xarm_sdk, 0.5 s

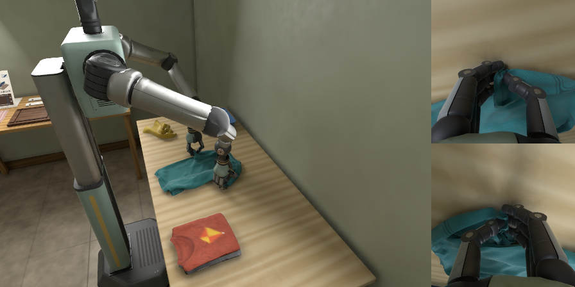R 488 -179 17, 5 2 -100, -92 -38 -5, 1, tips 0 -6 142, 23 7 145, 0 13 145, -23 7 145. L 431 125 18, 6 -1 -100, 97 -22 6, 3, tips 0 7 142, 23 -8 144, 0 -14 146, -23 -8 145. Base. Camera 134 -1022 897, 28 77 -57, 94 -34 0
right.set_servo_cartesian([488.3, -179.5, 16.7, -177.1, -0.1, -67.7])
right.set_gripper_position(5)
right.move_thumb(0.0, -5.7, 142.0)
right.move_index(23.0, 6.6, 144.7)
right.move_middle(0.0, 12.8, 145.3)
right.move_ring(-23.0, 6.9, 144.6)
left.set_servo_cartesian([431.2, 124.8, 17.6, 176.6, 0.1, 77.5])
left.set_gripper_position(19)
left.move_thumb(0.0, 6.9, 141.9)
left.move_index(23.0, -7.6, 144.4)
left.move_middle(0.0, -13.6, 145.9)
left.move_ring(-23.0, -7.7, 144.6)
base.move(0.0, 0.0, 0.0)

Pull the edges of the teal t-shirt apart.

right.set_servo_cartesian([490.5, -183.1, 29.9, -178.2, -0.1, -65.1])
right.set_gripper_position(0)
right.move_thumb(0.0, -0.1, 139.7)
right.move_index(23.0, 5.1, 144.2)
right.move_middle(0.0, 5.2, 143.8)
right.move_ring(-23.0, 5.7, 143.7)
left.set_servo_cartesian([435.5, 129.1, 34.9, 178.3, -0.1, 74.7])
left.set_gripper_position(0)
left.move_thumb(0.0, 1.2, 139.7)
left.move_index(23.0, -6.6, 144.4)
left.move_middle(0.0, -6.4, 143.8)
left.move_ring(-23.0, -6.6, 144.6)
base.move(0.1, 0.0, 0.0)
